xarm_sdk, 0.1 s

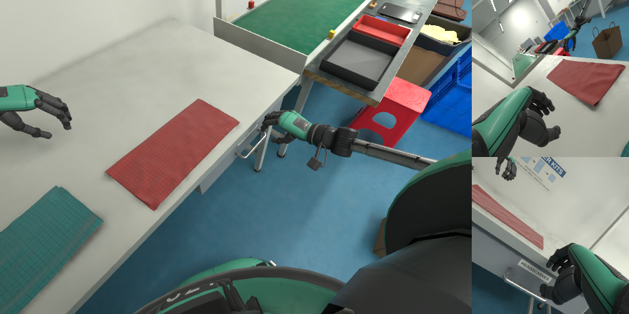R 476 -292 780, 46 30 -84, 71 44 55, 34, tips 15 22 124, 21 71 125, 4 71 125, -13 72 122, -28 74 109. L 565 251 906, 4 -17 -98, -25 95 -17, 30, tips 15 -24 124, 21 -70 125, 4 -69 125, -12 -70 121, -27 -72 109. Base. Head -20 52. Camera 113 -26 1307, 50 -21 -84, -34 -94 3
right.set_servo_cartesian([476.4, -292.5, 780.2, 146.7, -0.4, 122.1])
right.set_gripper_position(301)
right.move_thumb(15.3, 22.1, 124.2)
right.move_index(21.0, 71.0, 125.3)
right.move_middle(3.6, 71.4, 125.4)
right.move_ring(-12.8, 71.7, 122.1)
right.move_little(-28.0, 73.8, 109.1)
left.set_servo_cartesian([564.5, 250.5, 905.9, -170.0, -0.1, -165.1])
left.set_gripper_position(268)
left.move_thumb(15.2, -24.1, 124.2)
left.move_index(21.1, -69.6, 125.4)
left.move_middle(4.2, -69.1, 125.0)
left.move_ring(-12.3, -69.9, 121.4)
left.move_little(-27.3, -71.7, 108.9)
base.move(0.0, 0.0, 0.0)
head.move(-20.0, 51.5)

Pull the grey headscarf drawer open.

right.set_servo_cartesian([474.2, -293.2, 759.1, 144.9, -0.5, 123.6])
right.set_gripper_position(302)
right.move_thumb(15.4, 22.0, 124.2)
right.move_little(-27.9, 73.9, 109.1)
left.set_servo_cartesian([564.5, 250.7, 905.8, -170.0, -0.1, -165.1])
left.set_gripper_position(265)
left.move_thumb(15.1, -23.5, 124.0)
left.move_index(20.8, -69.5, 125.3)
left.move_middle(4.2, -69.2, 125.1)
left.move_ring(-12.2, -69.3, 121.3)
left.move_little(-27.2, -71.8, 108.9)
